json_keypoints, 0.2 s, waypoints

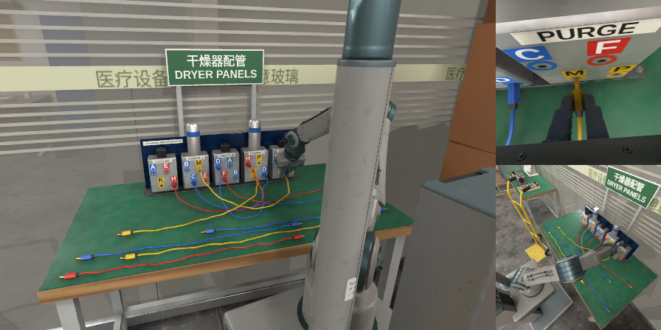R 699 -243 49, 50 -7 -86, -14 -99 0, 14. Camera -305 373 535, 85 -38 -36, -41 -91 1
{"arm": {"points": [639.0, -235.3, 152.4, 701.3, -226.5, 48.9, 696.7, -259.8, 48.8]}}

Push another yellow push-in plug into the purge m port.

{"arm": {"points": [658.1, -238.1, 152.7, 719.3, -236.1, 49.0, 716.5, -255.9, 48.9]}}
